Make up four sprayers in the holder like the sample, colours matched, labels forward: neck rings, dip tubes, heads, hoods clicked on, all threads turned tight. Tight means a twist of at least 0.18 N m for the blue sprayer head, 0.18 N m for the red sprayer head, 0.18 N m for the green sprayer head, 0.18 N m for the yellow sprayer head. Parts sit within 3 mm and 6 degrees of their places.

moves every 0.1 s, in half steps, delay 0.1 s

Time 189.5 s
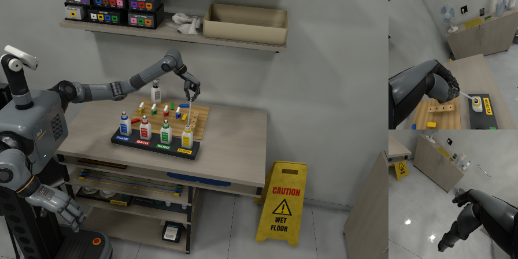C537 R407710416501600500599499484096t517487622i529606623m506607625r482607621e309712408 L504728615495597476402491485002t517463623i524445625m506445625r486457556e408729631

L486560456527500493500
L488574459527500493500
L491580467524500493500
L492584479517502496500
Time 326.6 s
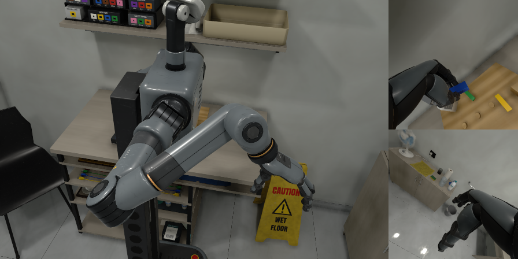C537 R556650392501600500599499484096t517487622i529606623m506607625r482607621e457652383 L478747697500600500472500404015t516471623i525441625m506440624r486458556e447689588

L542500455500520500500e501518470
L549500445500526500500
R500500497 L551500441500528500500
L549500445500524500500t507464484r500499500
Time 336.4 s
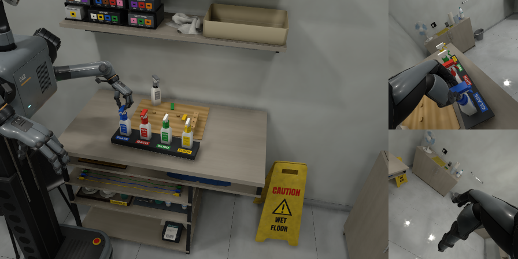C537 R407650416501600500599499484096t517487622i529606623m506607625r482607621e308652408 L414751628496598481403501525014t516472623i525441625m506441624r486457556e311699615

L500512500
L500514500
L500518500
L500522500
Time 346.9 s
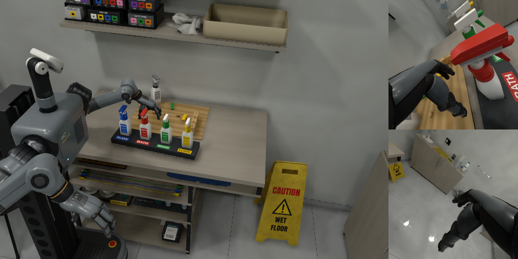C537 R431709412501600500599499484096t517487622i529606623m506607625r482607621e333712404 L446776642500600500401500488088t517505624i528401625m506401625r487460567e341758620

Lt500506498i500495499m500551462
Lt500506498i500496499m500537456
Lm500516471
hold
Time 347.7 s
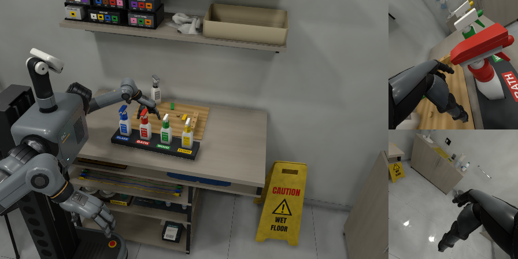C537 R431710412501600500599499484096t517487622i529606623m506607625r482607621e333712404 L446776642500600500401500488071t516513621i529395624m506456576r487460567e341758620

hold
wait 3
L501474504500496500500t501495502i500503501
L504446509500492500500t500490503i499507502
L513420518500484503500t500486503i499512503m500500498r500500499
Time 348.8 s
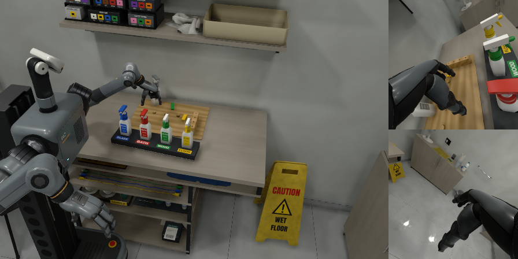C537 R431710412501600500599499484096t517487622i529606623m506607625r482607621e333712404 L451751649496600499407496464049t517498625i528409627m506456573r487460565e356752635

L529420533500464503500t500507498i501493498m500500502r500500501
L531428532500462503500t500513498r500500503e550430555
L534434530501462504500e531408557
L537446525502464503500e523400550
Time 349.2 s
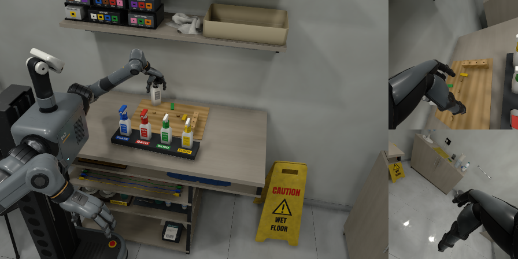C537 R431710412501600500599499484096t517487622i529606623m506607625r482607621e333712404 L456737656495600497419494442056t517502624i528404625m506456575r487460566e366744643

L541460520503464500500i500499500e522406538
L544484517504464499500e526426526
L548510515504464499500
L545540525506464498500
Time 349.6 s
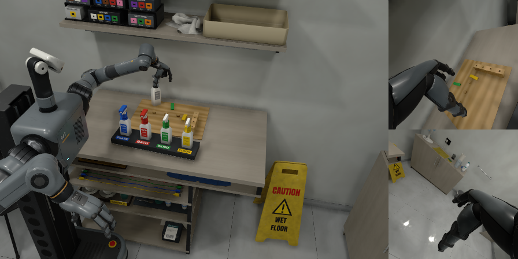C537 R431710412501600500599499484096t517487622i529606623m506607625r482607621e333712404 L467731660494600498440495420060t517505623i528402625m506456575r487460567e373722653

L538562539508464497500
L527576555505466496500
L518582563505466496500
L511582571505468496500e507500500
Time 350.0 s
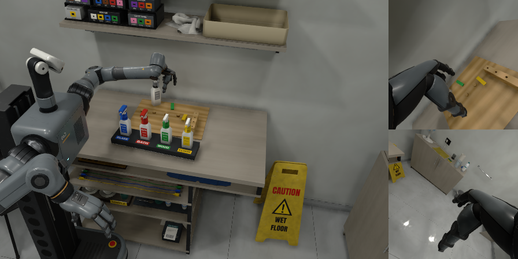C537 R431710412501600500599499484096t517487622i529606623m506607625r482607621e333712404 L473744669495600500460498409060t517505623i528402625m506456575r487460567e377720653

L506580574502470496500e510500500
L503578576502470496500e515516497
L502576578502472496500e521524495
L500578576500472497500
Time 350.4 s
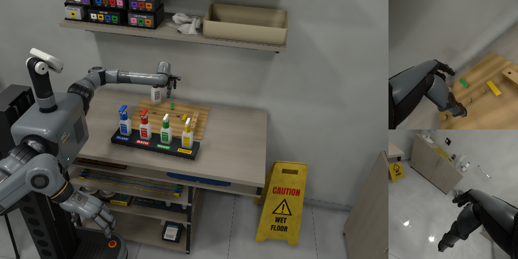C537 R431710412501600500599499484096t517487622i529606623m506607625r482607621e333712404 L474760685497600502482501402060t517505623i528402625m506456575r487460567e380721653

L499578574500472497500
L499580574502474496500
L497582571502476496500
L497586564500478497500
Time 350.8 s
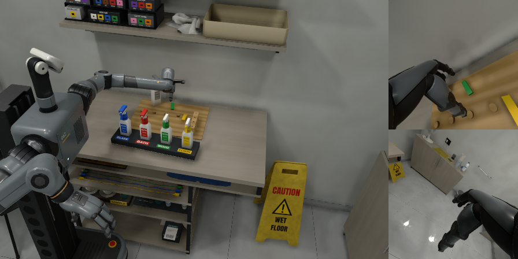C537 R431710412501600500599499484096t517487622i529606623m506607625r482607621e333712404 L474777702498600502502502400060t517505623i528402625m506456575r487460567e386725651

L498586556500482497500
L501574536500488497500
L500558517502494499500
L500532503
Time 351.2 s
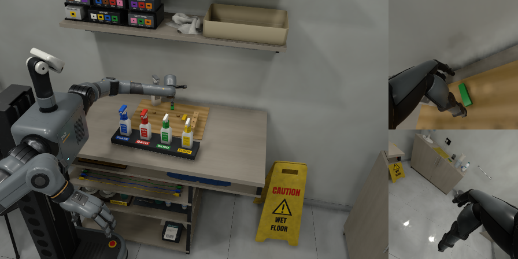C537 R431710412501600500599499484096t517487622i529606623m506607625r482607621e333712404 L474793712500600502514502401060t517505623i528402625m506456575r487460567e395732648

L499512498
hold
hold
L502500499
hold
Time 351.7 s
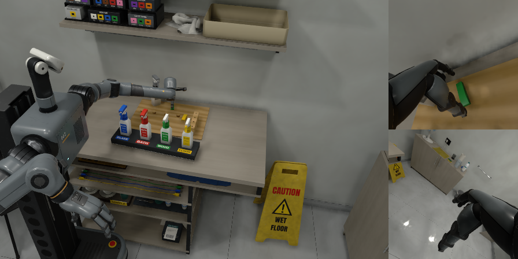C537 R431710412501600500599499484096t517487622i529606623m506607625r482607621e333712404 L474796712500600502515503401060t517505623i528402625m506456575r487460567e396735646

hold
L502500499
hold
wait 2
L499504498t500494500i499506500
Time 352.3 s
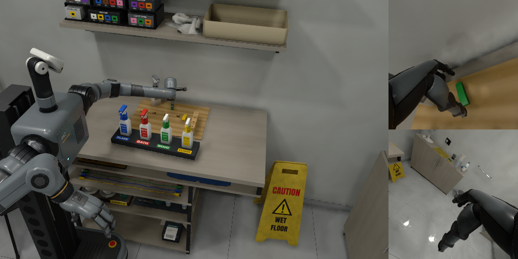C537 R431710412501600500599499484096t517487622i529606623m506607625r482607621e333712404 L474796712500600502515502401060t517505623i528402625m506456575r487460567e397735646

L500510497
L500516497499498498500
L500520497t500495500i499505500
L500522497t500495500i499505500
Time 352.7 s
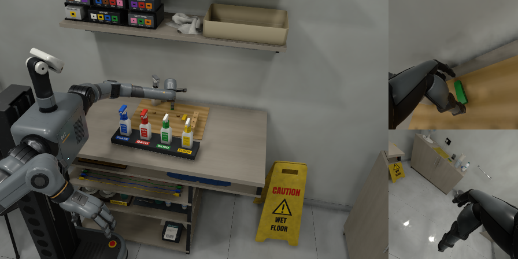C537 R431710412501600500599499484096t517487622i529606623m506607625r482607621e333712404 L474798712500600502515502401051t517499624i528408625m506456575r487460567e397736646

L499520498t500495500i499505500
L499514498t500495500i500505500
L500506500t500495500i500505500
Lt500496500i500505500
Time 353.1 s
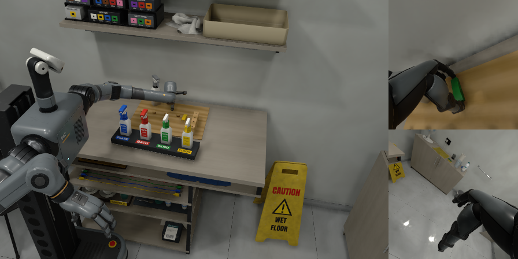C537 R431710412501600500599499484096t517487622i529606623m506607625r482607621e333712404 L474802711500600502515502401041t517493624i527415625m506456575r487460567e398738645

Lt500501500i500501500
Lt500495500i499506500m500500499r500500499
Lt500490500i499511500m500500497r500500497
Lt501486500i499513499
Lm500500497r500500497
Lt502486500i499513499m500500497r500500497
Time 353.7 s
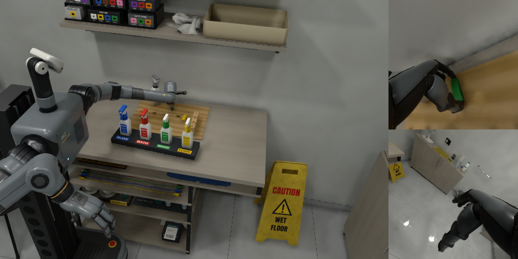C537 R431710412501600500599499484096t517487622i529606623m506607625r482607621e333712404 L474802711500600502515502401039t516492624i527417625m506456572r487460564e398738645

Lt502486499m500500497r500500497
Lm500500497r500500497
hold
L500498500500502500500m500500497r500499497
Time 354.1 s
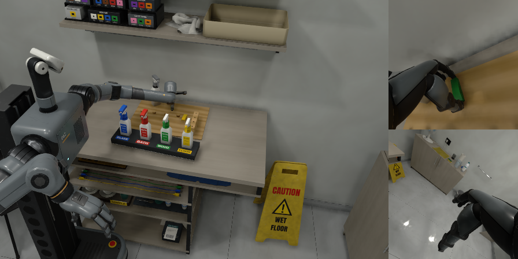C537 R431710412501600500599499484096t517487622i529606623m506607625r482607621e333712404 L474802711500600502515502401039t516492624i527417625m506456569r487460560e398737645

L500482500500506500500
L502466499500512500500
L502468499500522500500t503487500m500500497r500499498e474474519
L503480498500532500500
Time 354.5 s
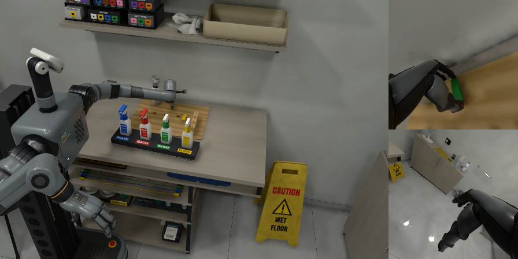C537 R431710412501600500599499484096t517487622i529606623m506607625r482607621e333712404 L475799711500600502511502401039t516491624i527417625m506456566r487459558e396736646

L503490498500538500500
L505494497500538500500
L505496497500538500500
L505496494500538500500
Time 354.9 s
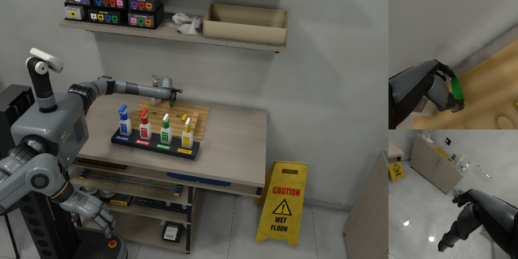C537 R431710412501600500599499484096t517487622i529606623m506607625r482607621e333712404 L475796711501600502485502401039t517492624i527417625m506456564r487458556e389731649

L504498492500538500500
L504496492500538500500
L504498492500538500500
L505498489500538500500
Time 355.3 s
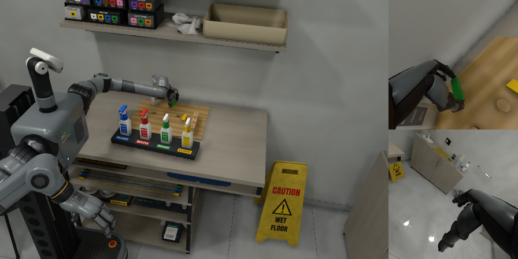C537 R431710412501600500599499484096t517487622i529606623m506607625r482607621e333712404 L476795709501600502458502409039t517492624i527417625m506456564r486458556e383729651

L503498488500536500500
L504496485499536498500e486474508
L504496482499538498500e489472508
L503496480500538500500e489478505
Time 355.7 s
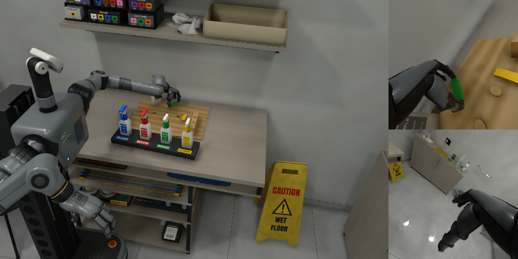C537 R431710412501600500599499484096t517487622i529606623m506607625r482607621e333712404 L477795707501600501435502424039t517492624i527417625m506456564r486458556e380725652

L502496476498538501500
L503496473498538501500
L503498470500538500500
L502498469500538500500
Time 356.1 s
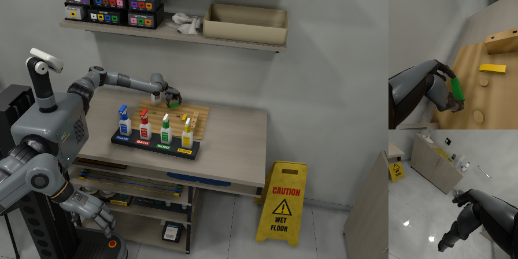C537 R431710412501600500599499484096t517487622i529606623m506607625r482607621e333712404 L478794701501600500414501449039t517492624i527417625m506456564r486458556e378719653

L500498466500538500500
L499500464500536500500
L498504462500536500500
L498504462500538500500
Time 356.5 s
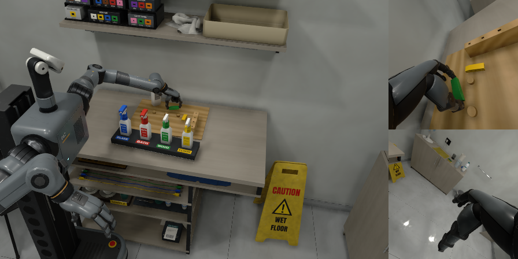C537 R431710412501600500599499484096t517487622i529606623m506607625r482607621e333712404 L478794694502600500404502471039t517492624i527417625m506456564r487458556e376718653

L498506462501540502500
L496508461501538502500
L494510460498538501500
L492510461498538501500
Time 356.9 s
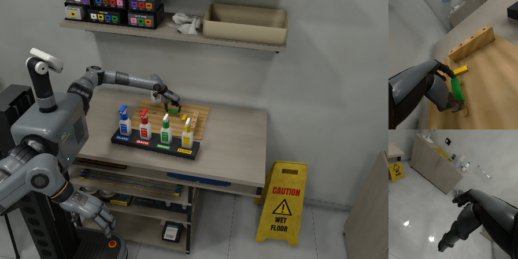C537 R431710412501600500599499484096t517487622i529606623m506607625r482607621e333712404 L478795686502600500400502499039t517492624i527417625m506456564r487458556e375720653

L493510463500538500500
L494512465500536500500
L493514470500528500500
L496512478498520501500
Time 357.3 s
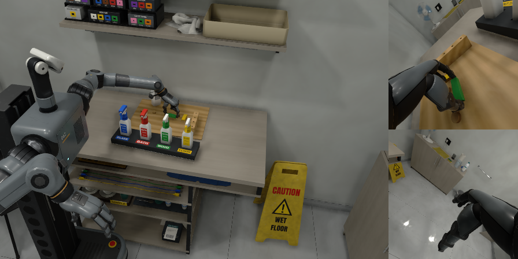C537 R431710412501600500599499484096t517487622i529606623m506607625r482607621e333712404 L476798677502600499404502530039t517492624i527417625m506456564r487458556e375726652

L497508490498512501500
L500502497500504500500
hold
hold
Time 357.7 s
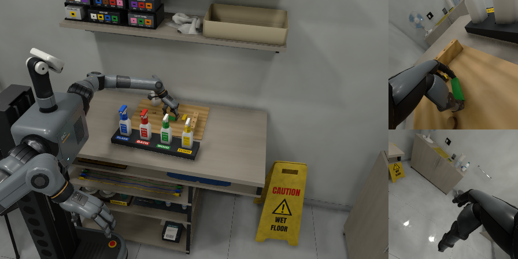C537 R431710412501600500599499484096t517487622i529606623m506607625r482607621e333712404 L476799675501600499407502536039t517492624i527417625m506456564r486458556e376727651

hold
hold
L498500501
L497502502
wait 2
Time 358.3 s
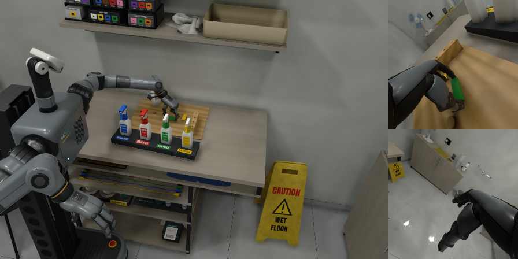C537 R431710412501600500599499484096t517487622i529606623m506607625r482607621e333712404 L475799675501600499407501536039t517492624i527417625m506456564r486458556e376727651

hold
L500502500
L500506500
L500510500
L500510500
L500510500
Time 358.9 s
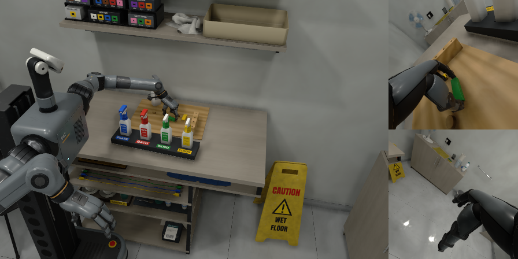C537 R431710412501600500599499484096t517487622i529606623m506607625r482607621e333712404 L475801675501600499407501536039t517492624i527417625m506456564r487458556e376728651

L500510500e506498501
L500510500
L500500500t501486499m500499499r500499500
hold
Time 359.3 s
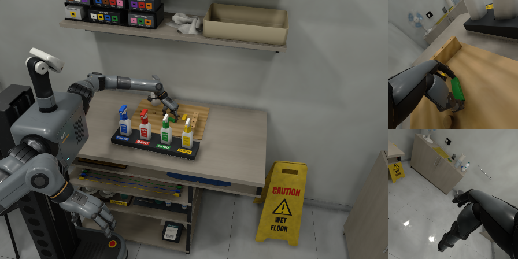C537 R431709412501600500599499484096t517487622i529606623m506607625r482607621e333712404 L475802675501600499407502536039t517492624i527417625m506456564r487458556e377728651

hold
hold
hold
hold
Lt502489500i499511499
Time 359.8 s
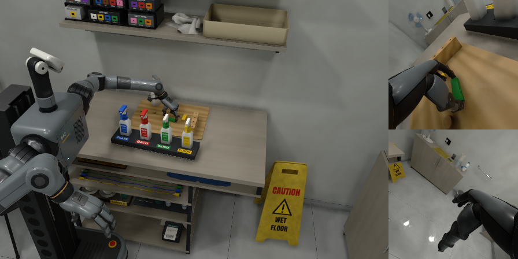C537 R431710412501600500599499484096t517487622i529606623m506607625r482607621e333712404 L475802675501600499407502536040t516492624i527417625m506455563r486457556e377728651

Lt501495500i500505500
Lt500501500i500499500
Lt500501500i500499500
Lt500502500i500498500
Lt500502500i500498500
Lt500504500i500495500m500500501
Lt501507500i501492500m500501505r500501504
Lt501505500m500500506r500501505
Lm500500506r500501505
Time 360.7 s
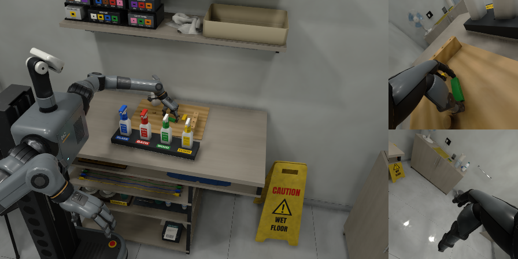C537 R431710412501600500599499484096t517487622i529606623m506607625r482607621e333712404 L475802675501600499407501536050t516499624i528409625m506456566r487458558e377728651

Lm500500506r500501505
Lt500501500m500500505r500501505
L500498500m500501504r500501504
hold
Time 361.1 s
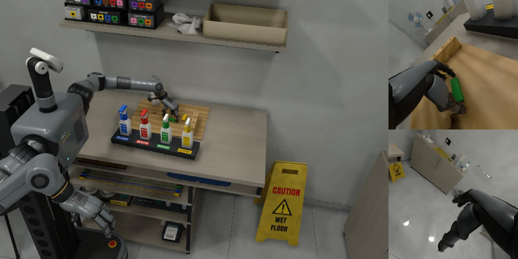C537 R431710412501600500599499484096t517487622i529606623m506607625r482607621e333712404 L475802675501600499407501536053t516500624i528407625m506456573r487459565e377728651

L500498500
L500494500
L500488500
L500482500
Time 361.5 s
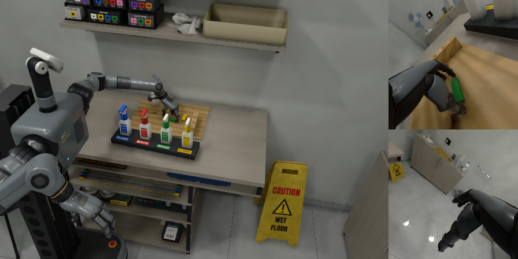C537 R431710412501600500599499484096t517487622i529606623m506607625r482607621e333712404 L475801675501600499407501536053t516501624i528407625m506456574r487459566e376727651

L500474500
L500470500
L499472498
L499482498
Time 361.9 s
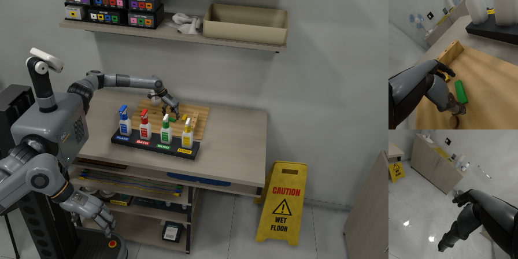C537 R431710412501600500599499484096t517487622i529606623m506607625r482607621e333712404 L475796675501600499407501536053t516501624i528407625m506456574r487459566e375725652

hold
L503498500
hold
L500500500
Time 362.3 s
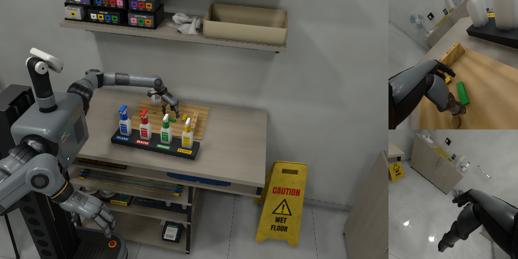C537 R431710412501600500599499484096t517487622i529606623m506607625r482607621e333712404 L475794675501600499407501536053t516501624i528407625m506456574r487459566e375724652

Lt500501500i500499500m500500503
Lt500504500i501495500m500497518
Lt501508499i501490499m500483538
Lt501510498i501489498m500451545
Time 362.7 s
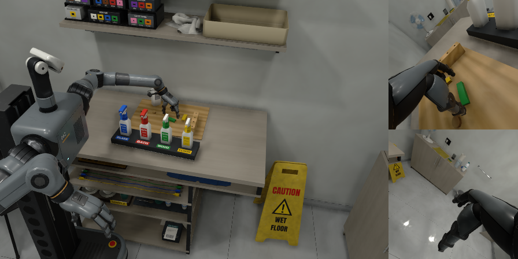C537 R431710412501600500599499484096t517487622i529606623m506607625r482607621e333712404 L475794675501600499407501536057t516503624i528403625m506456586r487459566e375724652

Lt501508498m500441531
Lt500505499m500460512
Lm500477500
hold
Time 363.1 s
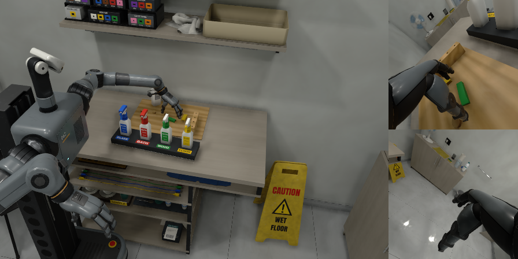C537 R431710412501600500599499484096t517487622i529606623m506607625r482607621e333712404 L475794675501600499407501536096t517513622i529394623m506400625r487459566e375724652

hold
L500480500t500498500i500505501m500502500
L500458500501500502500t500493502i499511501m500509500
L500440500t500489502i499515501m500512500
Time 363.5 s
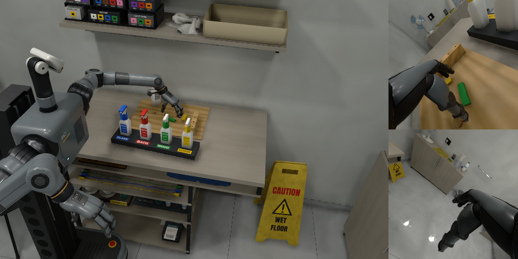C537 R431710412501600500599499484096t517487622i529606623m506607625r482607621e333712404 L475790675501600500407501536096t517510622i528400624m506397625r487459566e374722653

L500432497t500485501i499513500m500512500
L500440500t500487500i499512500m500512500
L500458500500500503500t500490499i499512500m500512500
L500478500t500490500i499505500m500512500
